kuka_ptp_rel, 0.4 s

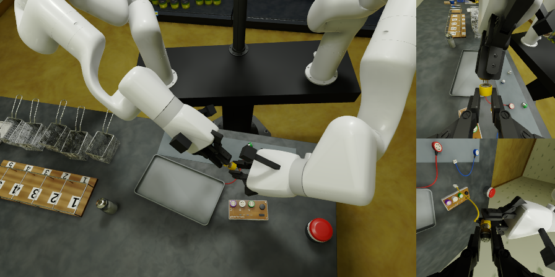R joints 107 -42 -87 140 -37 4 -125, 535 -78 238, 42 68 -60, 3 64 76, 18. L joints 1 33 23 88 44 72 -108, 560 -23 209, -33 -74 -58, -93 37 6, 19. Camera 786 -54 801, -47 -8 -88, -2 100 -8

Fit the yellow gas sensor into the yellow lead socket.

R: PTP_REL {A1 1.27, A2 0.27, A3 -1.05, A4 -0.29, A5 0.05, A6 -0.31, A7 -0.02}
R: GRIP(0.3)
L: PTP_REL {A1 0.16, A2 -0.08, A3 0.08, A4 -0.15, A5 0.01, A6 -0.03, A7 0.30}
L: GRIP(0.0)
